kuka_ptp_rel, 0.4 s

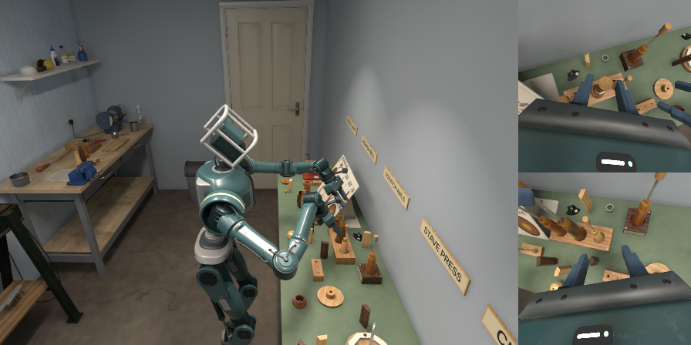R joints 68 37 -58 114 -124 87 42, 515 -101 231, 52 23 -82, 40 -92 -1, 60. L joints 72 25 -56 95 -125 82 28, 587 50 268, 55 -32 -77, -50 -87 0, 40. Torso joints 461. Base. Camera 254 -1254 1076, -5 89 -45, 100 4 -2

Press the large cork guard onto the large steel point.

R: PTP_REL {A1 0.01, A2 0.01, A3 -0.01, A4 0.13, A5 -0.03, A6 0.06, A7 0.09}
L: PTP_REL {A1 0.51, A2 1.10, A3 1.43, A4 2.60, A5 1.07, A6 2.33, A7 0.74}
L: GRIP(41.4)
